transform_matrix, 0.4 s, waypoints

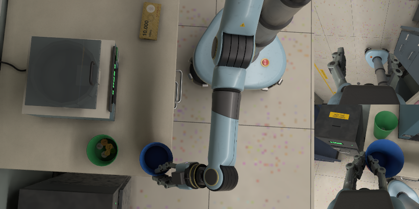R 626 -422 128, 7 -65 -75, -98 -17 5, 4. L 615 241 135, 0 0 -100, 0 -100 0, 104. Camera 532 -443 1135, -11 0 -99, -6 100 1
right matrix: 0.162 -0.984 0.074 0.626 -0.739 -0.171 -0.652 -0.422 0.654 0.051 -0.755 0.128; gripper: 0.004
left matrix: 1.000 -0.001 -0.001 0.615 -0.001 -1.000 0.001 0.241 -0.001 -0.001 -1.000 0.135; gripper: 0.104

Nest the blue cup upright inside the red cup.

right matrix: 0.163 -0.984 0.074 0.625 -0.739 -0.172 -0.651 -0.422 0.654 0.051 -0.755 0.118; gripper: 0.001
left matrix: 1.000 -0.001 0.000 0.615 -0.001 -1.000 0.000 0.241 0.000 0.000 -1.000 0.135
